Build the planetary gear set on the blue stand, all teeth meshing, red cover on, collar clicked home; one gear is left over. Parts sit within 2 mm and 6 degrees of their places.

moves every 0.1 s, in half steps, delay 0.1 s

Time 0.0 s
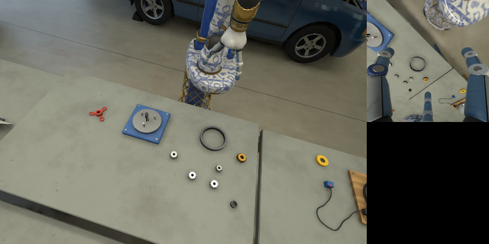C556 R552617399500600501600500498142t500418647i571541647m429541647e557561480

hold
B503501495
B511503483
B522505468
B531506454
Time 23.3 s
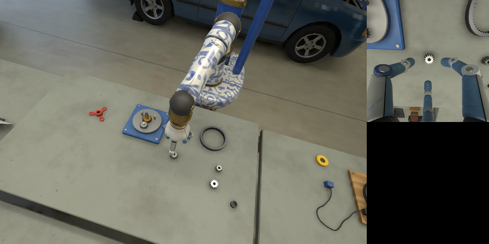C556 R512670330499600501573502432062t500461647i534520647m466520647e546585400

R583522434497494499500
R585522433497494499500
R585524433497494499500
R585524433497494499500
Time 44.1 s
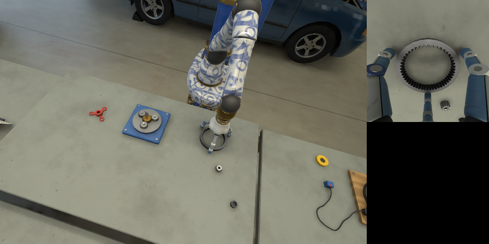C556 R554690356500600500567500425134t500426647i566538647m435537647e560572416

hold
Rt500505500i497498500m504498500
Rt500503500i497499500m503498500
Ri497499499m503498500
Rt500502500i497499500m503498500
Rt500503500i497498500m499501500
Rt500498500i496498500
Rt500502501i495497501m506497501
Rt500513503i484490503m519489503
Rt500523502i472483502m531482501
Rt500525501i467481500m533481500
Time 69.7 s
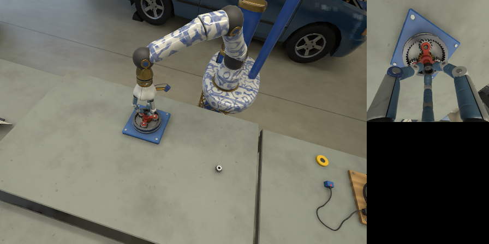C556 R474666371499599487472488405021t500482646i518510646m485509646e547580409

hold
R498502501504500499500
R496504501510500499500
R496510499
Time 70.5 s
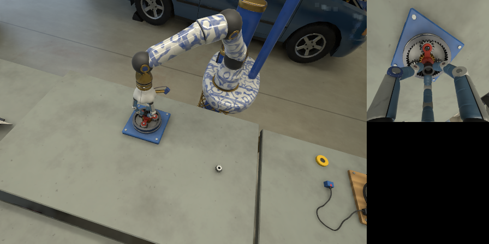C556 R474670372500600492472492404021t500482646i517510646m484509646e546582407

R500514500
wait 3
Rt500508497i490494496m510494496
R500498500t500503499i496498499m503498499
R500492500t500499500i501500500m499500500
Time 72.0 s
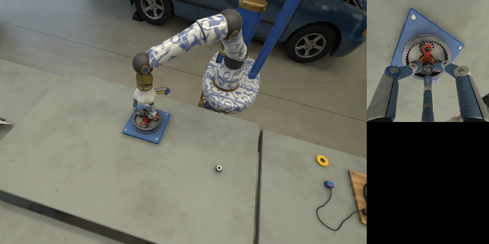C556 R474670372500600492472492404027t500479646i519511646m482510646e546582407

Rt500505500i496497500m504498500
Rt500500499i495497500m500499500
Rt500504498i495497498m505497498
Rt500508496i491495495m510494495
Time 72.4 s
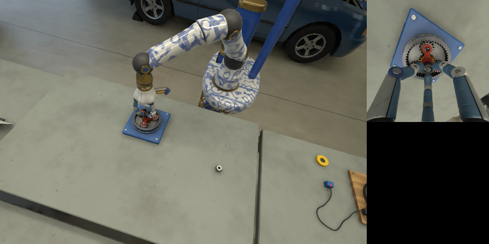C556 R474670372500600492472492404022t500481647i517510647m483510647e546582407

R500500500t500507497i494497496m509495496
Rm507496496
R499508498i496497498
R499512498t500504499i494497497m506496497
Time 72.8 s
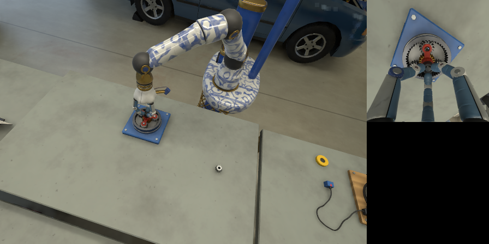C556 R474670372499600492472492404014t500485645i514508645m487508645e546582407

R500516500t500505499i493496497m507496497
R500520500t500506498i492496496m508495496
R499524498t500506498i491495496m509494496
R501524497t500506498i490494495m510493495
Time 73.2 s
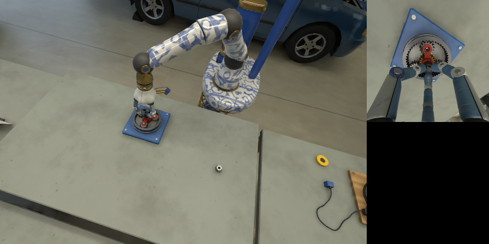C556 R474670372499600492472492404014t500487644i514508645m487508645e546582407

R501526497t500506497i489494494m511493494
R499524498t500507497i488493493m512492493
R499518498i487492493m513491493
R499512498t500508497i486492493m514491492
R501506497t500509496i485491492m515490491
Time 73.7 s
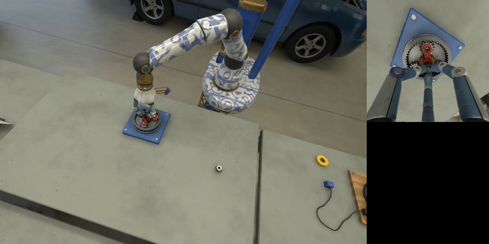C556 R474670372499600492472492404013t500488644i514508645m487508645e546582407

R501500497t500510495i484491490m516490490
R499498498t500511495i483490490m517489490
R500494500t500512494i482490489m518489488
Rm518489489
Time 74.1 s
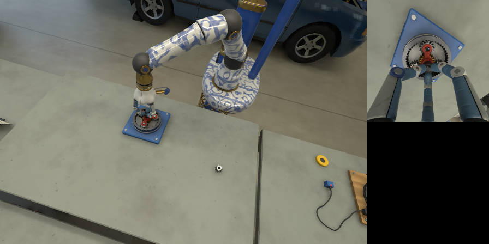C556 R474670372500600492472492404013t500487645i514507645m487508646e546582407

Rt500513493i480489487m520488487
Rt500514492i479489486m521488486
hold
Rm520488486
R502494499t500504496i489495492m511494492
R502490499t500485501i508506499m491505499
R500482500t500474502i522514501m477513501
R501472502t500471503i525515503m474515503
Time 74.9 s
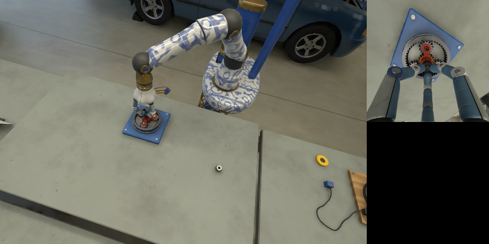C556 R474669371499600492472492404020t500480645i515508643m486508644e546582407

R503460503t500482501m482511502
R506444504t500493500
R516430511
R525428519e530474521
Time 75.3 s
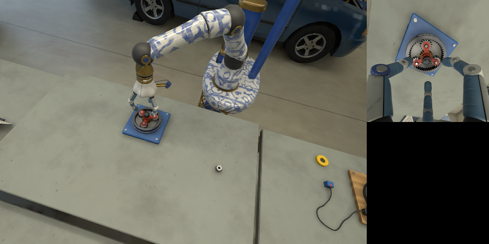C556 R475657373499600492472492404069t500457647i537521646m463521647e549578411

R531434523
R529448522
R520464516
R514476510
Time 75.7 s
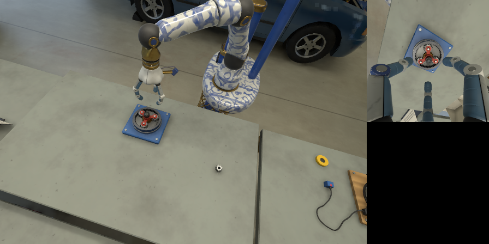C556 R481646377499600491472492404070t500457646i537522646m463522647e554574415

R508488506
hold
hold
hold
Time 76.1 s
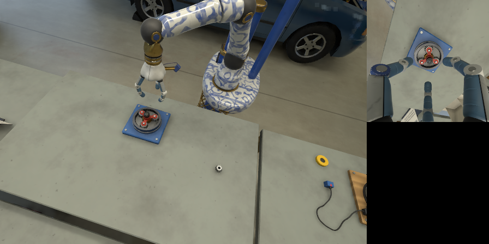C556 R482644378499600492472492404070t500457646i537522646m463522647e556572417

hold
hold
hold
hold
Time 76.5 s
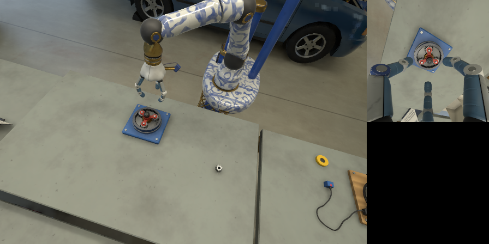C556 R482644378500600492472492404070t500457646i537522646m463522647e556572417

hold
hold
hold
hold
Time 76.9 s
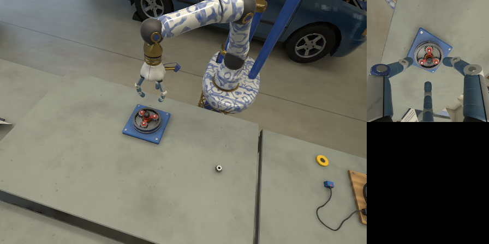C556 R482644378500600492472492404070t500457646i537522646m463522647e556572417

done
